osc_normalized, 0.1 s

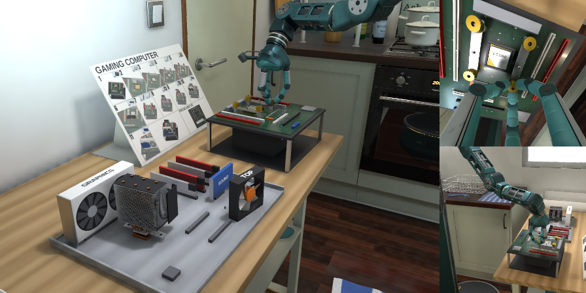R 420 -372 143, -1 0 -100, -71 -71 1, 11, tips 0 -14 152, 13 7 152, -12 7 153. Base. Camera 583 758 488, -1 -91 -41, -100 1 0

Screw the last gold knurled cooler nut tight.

[-0.001, 0.003, -0.001, 0.005, -0.004, -0.324, 1.00, 0.000, 0.000, 0.000, 0.000, 0.000, 0.000, 0.000, 0.000, 0.000, 0.000, 0.000, 0.000]
